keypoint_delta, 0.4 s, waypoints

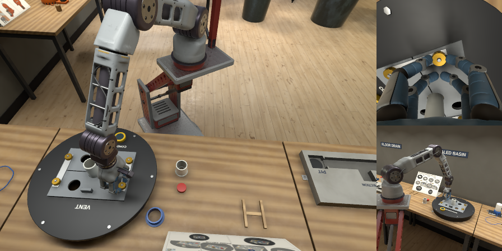R -241 746 360, -1 100 0, -35 0 -94, 22, tips 18 -19 147, 18 19 147, -18 9 144, -18 -9 144. Base. Camera 836, 2 75 66, 100 -3 0

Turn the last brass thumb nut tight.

R513500510510500467488500535t500510496i500486495m500498498r500502498 B500500500
